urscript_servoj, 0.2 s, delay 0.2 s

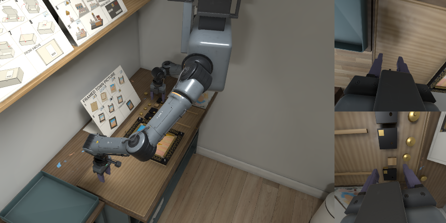R joints -16 4 20 99 -61 -79 -39, 292 -327 74, 0 1 -100, 99 -15 0, 69. L joints 43 48 -70 73 -64 -23 87, 451 364 104, 0 0 -100, -30 -95 0, 42. Torso joints 644. Base. Camera 29 1192 1370, 9 -73 -68, -99 -15 2
servoj([-0.2863, 0.0724, 0.3553, 1.7210, -1.0592, -1.3760, -0.6889]) # right
rq_move(67) # right
servoj([0.7521, 0.8354, -1.2267, 1.2812, -1.1104, -0.3994, 1.5225]) # left
rq_move(141) # left
set_torso([0.644])
set_base([0.000, 0.000, 0.0000])

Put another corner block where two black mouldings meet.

servoj([-0.2893, 0.0438, 0.5017, 1.7103, -1.0955, -1.3657, -0.6689]) # right
set_base([0.000, 0.000, -0.0001])
